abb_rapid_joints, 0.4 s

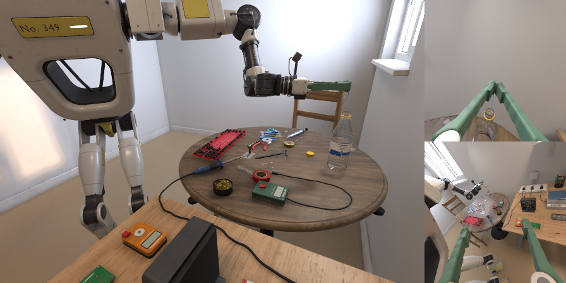R joints 90 52 -28 138 -65 18 -67, 421 -98 485, 9 88 -47, 95 -23 -24, 124. L joints 31 91 -63 100 70 -62 -101, 450 866 297, 54 84 -3, 84 -54 5, 0. Torso joints 451. Camera 991 287 415, -90 21 -39, 25 96 -7
T_ROB_R: MoveAbsJ [89.6,52.1,-27.7,137.9,-65.4,18.3,-67.3], vmax, fine, tool0;
T_ROB_R: g_MoveTo 124.0;
T_ROB_L: MoveAbsJ [31.4,90.6,-62.6,100.2,70.0,-61.8,-100.8], vmax, fine, tool0;
T_ROB_L: g_MoveTo 0.0;
Set_torso [450.6];

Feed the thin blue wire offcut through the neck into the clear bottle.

T_ROB_L: MoveAbsJ [32.3,89.5,-61.5,96.5,63.6,-60.5,-95.9], vmax, fine, tool0;
